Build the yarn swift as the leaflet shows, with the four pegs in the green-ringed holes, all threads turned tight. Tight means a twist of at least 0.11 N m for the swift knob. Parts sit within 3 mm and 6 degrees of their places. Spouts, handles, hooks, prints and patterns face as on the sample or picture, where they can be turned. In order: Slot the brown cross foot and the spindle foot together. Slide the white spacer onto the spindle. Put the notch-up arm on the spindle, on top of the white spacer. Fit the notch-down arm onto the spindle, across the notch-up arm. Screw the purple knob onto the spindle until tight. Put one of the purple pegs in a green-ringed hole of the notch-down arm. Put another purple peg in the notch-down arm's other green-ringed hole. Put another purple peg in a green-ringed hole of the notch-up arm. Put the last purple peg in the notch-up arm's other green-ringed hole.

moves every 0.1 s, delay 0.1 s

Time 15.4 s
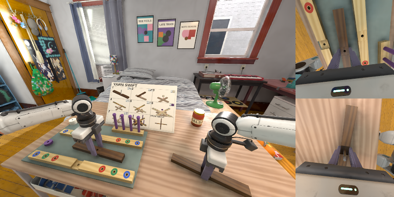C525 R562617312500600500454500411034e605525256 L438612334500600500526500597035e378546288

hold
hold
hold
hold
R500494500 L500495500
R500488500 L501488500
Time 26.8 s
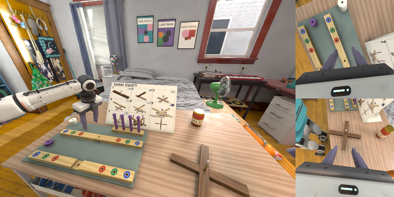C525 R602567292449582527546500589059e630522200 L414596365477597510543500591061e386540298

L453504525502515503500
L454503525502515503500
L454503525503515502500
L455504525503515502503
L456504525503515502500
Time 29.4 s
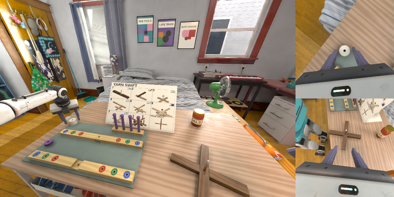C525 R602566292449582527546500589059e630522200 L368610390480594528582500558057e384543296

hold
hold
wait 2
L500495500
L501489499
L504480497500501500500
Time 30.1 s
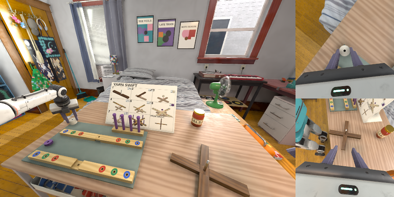C525 R602566292449582527546500589059e630522199 L368609390480594528582500558041e384543296

L510474494500502500500
L524477486500503500500
L537484478500504500500
L543490473499505499500
L544493472499505499500
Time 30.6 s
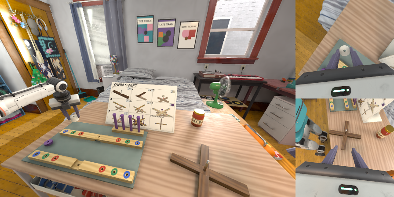C525 R602566292449582527546500589059e630522200 L381598383481594530585500553041e380542290

L545496472499505499500
L546497472499506499500
L546496473499506499500
L547496474499505500500
L548496475499505500500
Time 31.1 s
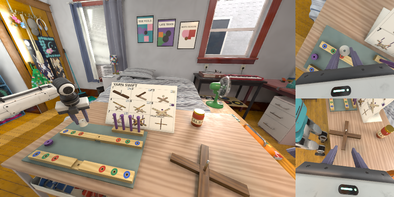C525 R602566292449582527546500589059e630522200 L405595368484594531590500544041e376542284

L549497477499506499500
L549497478499506499500
L549496479499506499500
Re500500501 L550496480499505500500e514494521
L550496482499505500500e517492524
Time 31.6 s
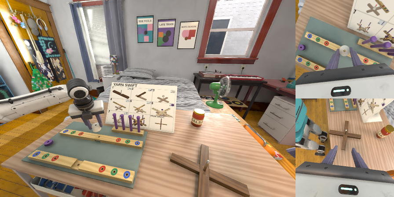C525 R602566292449582527546500589059e630522200 L432593356488594532594500535041e379541289

L550495483500506500500e521492526
L550496484499506499500e524493527
L551496485499506499500e528492528
L551496485500505500500
L551495485500505500500
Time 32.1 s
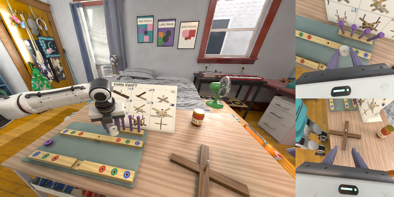C525 R602566292449582527546500589059e630522200 L460590347491594533597500525041e392537304

L551495486500506499500
L551496486500506499500
L550496486500505500500
L551495486500505500500e545491518
L551495486500506499500e546489513
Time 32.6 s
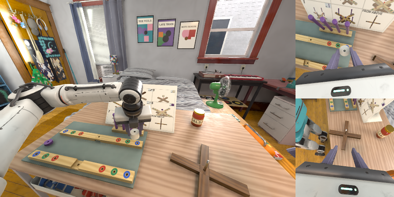C525 R602566292449582527546500589059e630522200 L488588339494594534599501515041e415533319

L551495486500506499500
L550496486500506499500
L551495486500506499500
L551495485500506499500
L550495485500505500500
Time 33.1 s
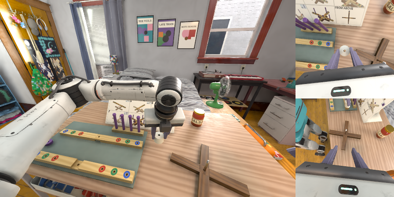C525 R602566292449582527546500589059e630522200 L517585331498594534600500504041e442529324

L550496486500505500500e547493493
L551496486500506499500
L551495486501506499500
L549497487501506499500
L546499488500505499500
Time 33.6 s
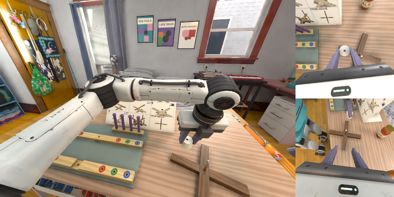C525 R602566292449582527546500589059e630522200 L545583323501594534600501494041e469526320

L537502490500504499500
L528505492501503499500
L519508495501502499500
L512509497500502499500
L505507499
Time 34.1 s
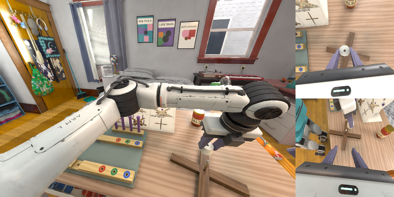C525 R602566292449582527546500589059e630522200 L561585319504594534599501488041e485528312

L501505500
hold
L500501500
hold
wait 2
L500500496
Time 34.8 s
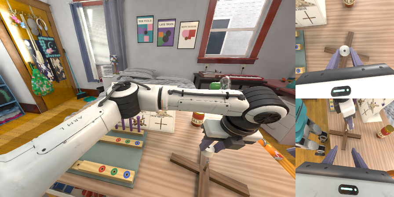C525 R602566292449582527546500589059e630522200 L562587319505594534599500487041e486529312

L499500491e500496499
L498501486
L498503484
L499507489
L500510496
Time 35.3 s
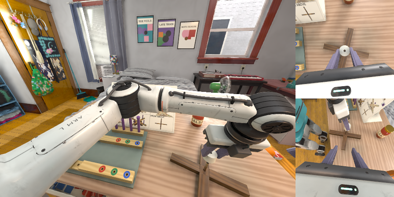C525 R602566292449582527546500589059e630522200 L561588313505594534599500487041e486528312

L500510499
L500510500
L500509500
L500508500
hold
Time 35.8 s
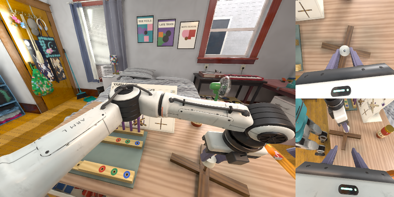C525 R602566292449582527546500589059e630522200 L561594312505594534599500487041e486531312

hold
hold
L500503500
L500508500
L500514500
L500519500
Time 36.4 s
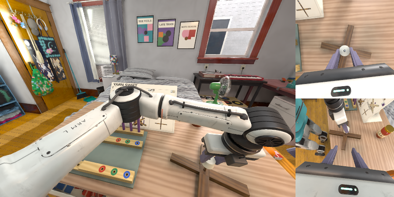C525 R602566292449582527546500589059e630522200 L561596312504594534599500487041e487533312

L500521500
L500519500
L500513500
L500508500500500500515
L500504500
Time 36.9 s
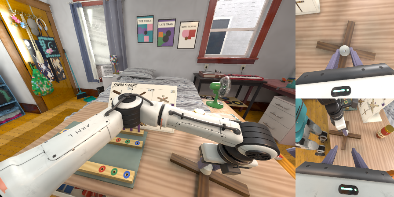C525 R602566292449582527546500589059e630522200 L561606312505594534599500487041e487538313

L500501500
hold
hold
hold
L500495500
L500489500
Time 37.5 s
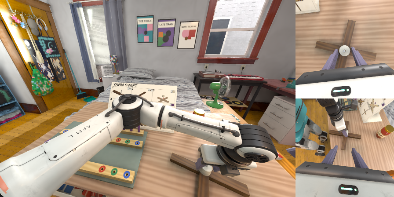C525 R602566292449582527546500589059e630522200 L561607312504594534599500487056e487539313

L500479500e499485499
L498470500
L491463502499497500500
L480462504498493500500
L465472506498489500500
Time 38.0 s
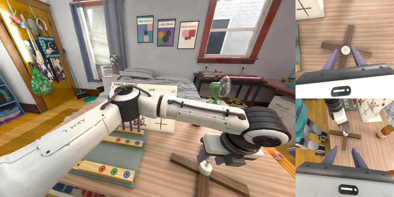C525 R602566292449582527546500589059e630522200 L559594313504594533599500488056e485531313

L454486507497486501500
L449497509496484501500e462491515
L448504509496484500500e458488513
L448507508496484500500e457496512
L448508508496483500500e456504511
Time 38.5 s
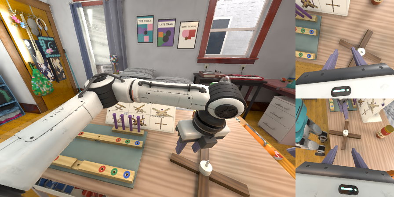C525 R602566292449582527546500589059e630522200 L535586317497596528599499514056e466525320

L448508509496483500500e455506508
L448508508496484500500
L449508508496484500500
L449508508496484499500
L449507508496484499500
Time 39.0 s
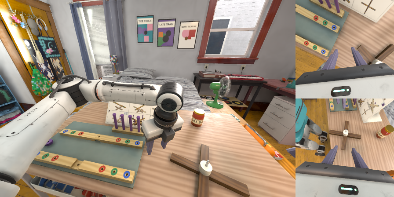C525 R602566292449582527546500589059e630522200 L507591321491598519590499544056e439528324

L449507507496484499500
L450507505497484499500e448506485
L450507503497483498500
L449507502497484498500
L449507500497484498500
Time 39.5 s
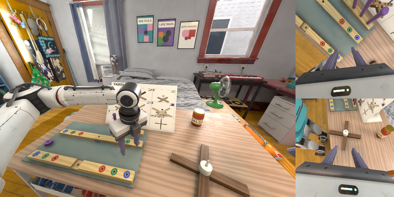C525 R602566292449582527546500589059e630522200 L479595324491599510572499570056e410533316

L449507499498484498500
L450507497498484498500
L450507495498484498500
L450507494498484498500
L450507492498484498500
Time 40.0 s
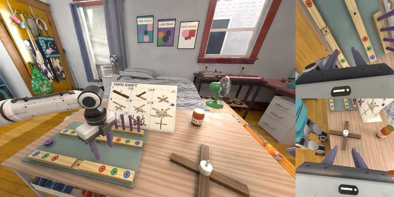C525 R602566292449582527546500589059e630522200 L451599323495600503547500588056e384540296

L452506491499485497500
L459505491499487498500
L467505493499490499500
L478504495499493499500
L487502497500495499500
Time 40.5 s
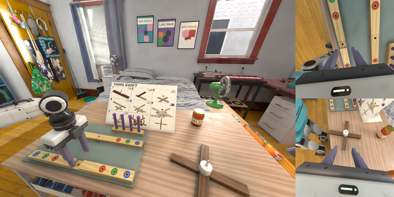C525 R602566292449582527546500589059e630522200 L427602318499600500523500597056e370544270

L494501498
L498500499
hold
hold
Re500499500 L500505501e501503502
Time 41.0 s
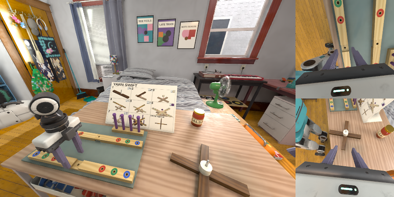C525 R602566292449582527546500589059e630522200 L423602317500600500519500598056e369544265

L500511501
L501519501
L501525500
L500522500
L500514500
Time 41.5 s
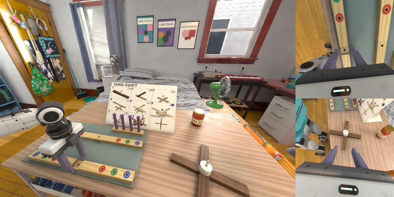C525 R602566292449582527546500589059e630522200 L424612317500600500519500598056e369545265

L500506500500500500500
L500502500
hold
L500500500500500500468
hold
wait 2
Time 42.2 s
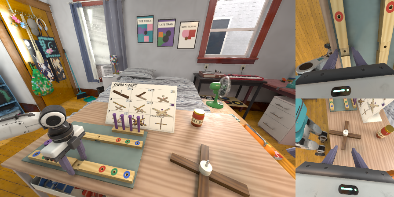C525 R602566292449582527546500589059e630522200 L423614317500600500519500598056e369544265

hold
hold
hold
hold
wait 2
L500495500
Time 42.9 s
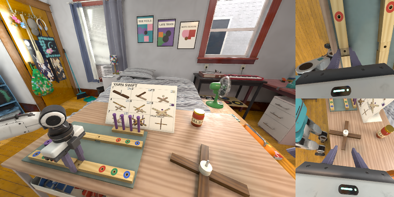C525 R602566292449582527546500589059e630522200 L423614317500600500519500598035e369544265

L501488500
L506479501
L513473502500501500500
R500500500 L528475506500502500500
L543482508500503500500
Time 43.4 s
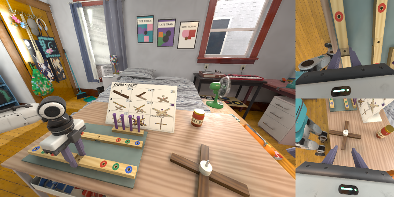C525 R602566292449582527546500589059e630522200 L428605318500600500519500598035e370544268

L551488509500503500500
L553491509500503500500
L553493506500504500500e533490548
L553493503500504499500e535489543
L553492501500503499500e537490539
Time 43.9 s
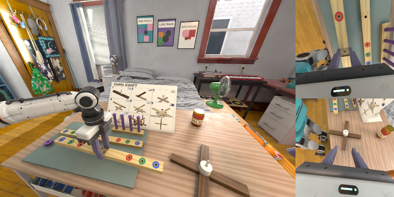C525 R602566292449582527546500589059e630522199 L456599322499600500525500597035e384540296

L553493498500503499500e542489536
L553493495500504499500
L553492493500504499500
L553492491500503499500
L552493490500503500500
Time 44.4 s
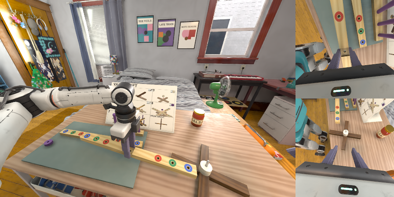C525 R602566292449582527546500589059e630522200 L485595320500600500531500595035e408534315

L551493489500503500500e551491516
L552493488500504499500e550490511
L552493488500504499500e550492507
L551493487500503499500e551493503
L552492487501503499500e551493499
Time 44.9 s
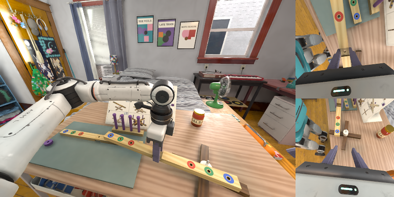C525 R602567292449582527546500589059e630522200 L514592314499600499537501593035e437530324

L552492488501503499500e551494495
L551493488500503499500e549496492
L551493488500504499500e548496488
L550494488500504499500e546498485
L547496489501503499500e543497482
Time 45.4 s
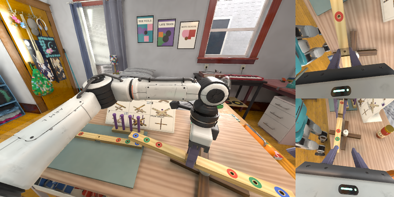C525 R602566292449582527546500589059e630521200 L542588307499600499543501590035e466527320

L539500491501502499500
L529504493500502499500
L519507496
L512508499
L506507499
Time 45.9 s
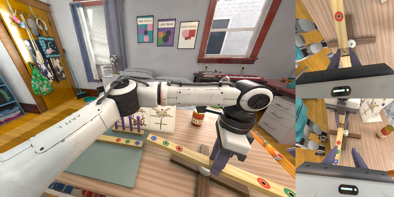C525 R602566292449582527546500589059e630522200 L559590303499600500546501589035e485527312

L502504500
L500502500
hold
hold
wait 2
L500499504
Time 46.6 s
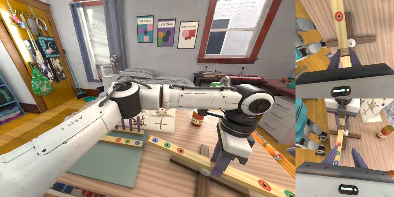C525 R602566292449582527546500589059e630522200 L560592303500600500546500589035e486529312

L501499509
L501500514500501500500
L501501518
L501503517
L501505513
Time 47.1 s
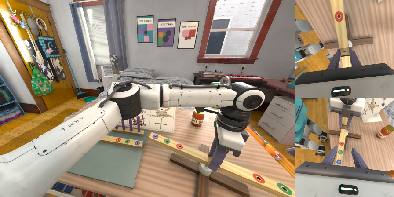C525 R602566292449582527546500589059e630522200 L561592309500600499547501588035e486530312

L501507507
L500508502501500500500
L500508500
L500508500
L500508500
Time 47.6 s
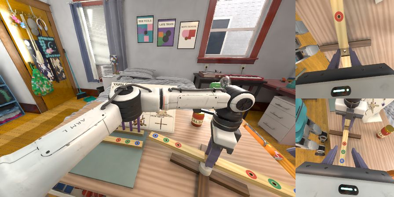C525 R602566292449582527546500589059e630522200 L561596312500600500547500588035e486532312

L500507500
hold
hold
hold
L500504500e499499500
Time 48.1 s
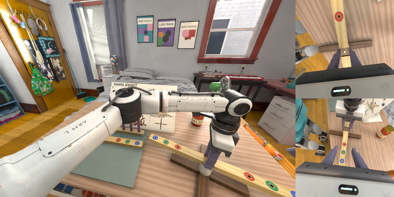C525 R602566292449582527546500589059e630522200 L561599312500600500547500588035e486534313

L500509500e500501500
L500510500
L500509499500500500512
L500506499
hold
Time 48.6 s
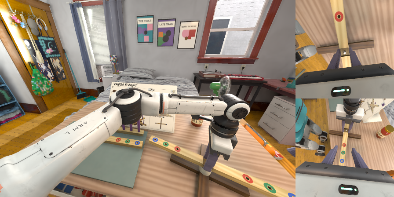C525 R602566292449582527546500589059e630521200 L561603312500600500547500588035e486535313

hold
hold
hold
hold
hold
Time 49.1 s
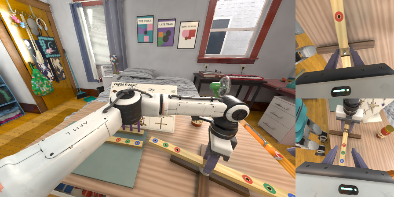C525 R602566292449582527546500589059e630522200 L561603312500600500547500588047e486535313

L500495500
L500488500
L499477500
L496468501
L483467507500499500500
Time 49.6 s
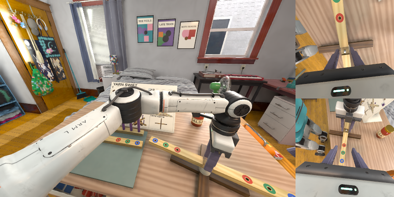C525 R602566292449582527546500589059e630522200 L561598312500600500547500588047e486533313

L469471511499498500500e469483514
L457483515499497500500e458487518
L451496516500497500503
L449504517500497500500
L449506517500497501500
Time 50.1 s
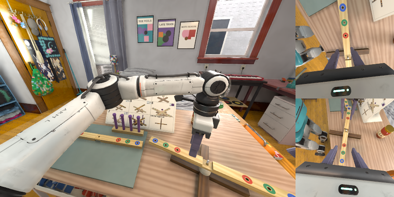C525 R602566292449582527546500589059e630522200 L543586318501600500543499590047e468526320

L449507517499496501500
L449508516499496501500e451504505
L449508516500497501500
L450508516500497501500
L450508517499497501500
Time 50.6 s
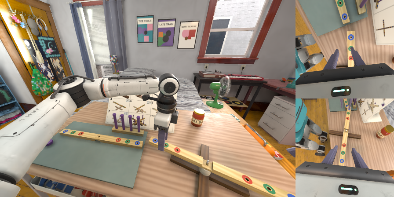C525 R602566292449582527546500589059e630522200 L515590327501600500537499593050e439529324

L449507517500497501503
L449507517500497501500e454505488
L449507516500497500500e457504485
L450507517500496500500e459506483
L450507517500496501500e463508482
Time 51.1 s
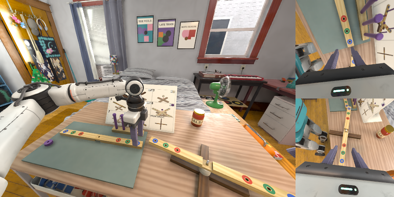C525 R602566292449582527546500589059e630522200 L487594336501600500532500595053e413534318

L450508517500497501500e467507481
L449508517500497501500e468506479
L449507517500497501500
L450507516500496500500
L450507516500496500500
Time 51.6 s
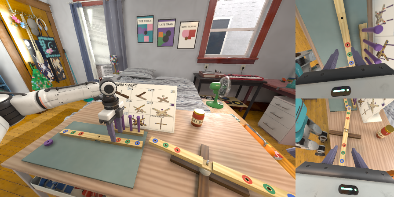C525 R602566292449582527546500589059e630522200 L458598346500600500525500597053e394538307

L452507516500497501500
L458506514500498501500
L466505511501498501500
L476503508501498501500
L485502506
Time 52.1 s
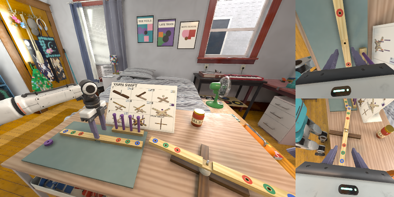C525 R602566292449582527546500589059e630522199 L434602353500600500520500598053e385541297

L493501503500499500500
L498501501
L500500500
hold
hold
hold
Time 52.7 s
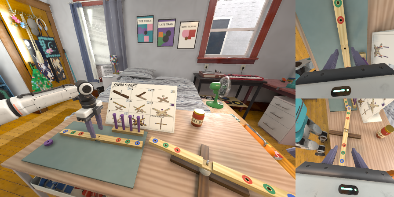C525 R602566292449582527546500589059e630522200 L430603355500600500518500598053e384541296

L501504500
L501509500
L501515500
L500519501
L500516500
L500510500
